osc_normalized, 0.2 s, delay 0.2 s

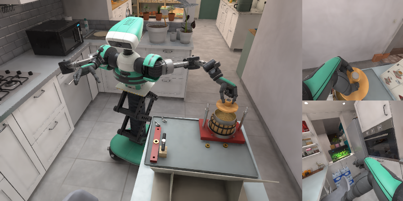R 468 16 315, 58 68 -44, 81 -49 32, 96, tips 15 -12 123, 21 106 124, 4 106 125, -13 107 122, -28 104 102. L 204 736 247, 66 23 -72, 34 -94 0, 18, tips 15 -22 124, 15 -67 125, 7 -45 63, -10 -43 56, -22 -42 51. Base. Camera 1086 733 826, -71 -37 -59, -46 89 0

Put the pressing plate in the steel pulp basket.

[0.000, 0.000, 0.000, 0.000, 0.000, 0.000, -1.00, 0.000, 0.000, 0.000, 0.000, 0.000, 0.000, 0.000, 0.000, 0.000, 0.000, 0.000, 0.000, 0.000, 0.000, 0.000, -0.006, 0.003, -0.079, 0.000, 0.000, 0.000, 0.94, 0.000, 0.000, 0.000, 0.000, 0.000, 0.000, 0.000, 0.000, 0.000, 0.000, 0.000, 0.000, 0.000, 0.000, 0.000, 0.000, 0.000, 0.000]
